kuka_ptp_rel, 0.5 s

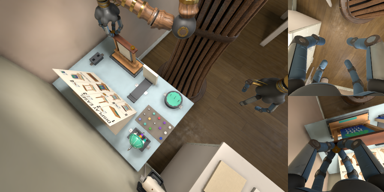R joints -43 22 124 125 -19 -111 -100, 221 -564 1056, 0 0 -100, 99 16 0, 19, tips 0 -19 178, 21 -2 178, 3 20 178, -18 3 178. L joints 93 60 -136 129 37 -80 99, 347 307 1014, 0 0 -100, -71 -71 0, 90, tips 0 55 179, 55 0 179, 0 -55 179, -54 0 179. Torso joints 671. Base. Camera 745 -161 1740, -28 -11 -95, -34 94 -1

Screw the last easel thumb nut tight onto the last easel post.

R: PTP_REL {A1 10.70, A2 8.11, A3 -4.03, A4 0.19, A5 -7.67, A6 4.30, A7 28.37}
R: GRIP(4.0)
R: SET_thumb({thumb_x 0.0, thumb_y -3.6, thumb_z 2.6})
R: SET_index({index_x 4.9, index_y 2.2, index_z 3.7})
R: SET_middle({middle_x -1.9, middle_y 4.7, middle_z 3.1})
R: SET_ring({ring_x -5.3, ring_y -2.1, ring_z 3.9})
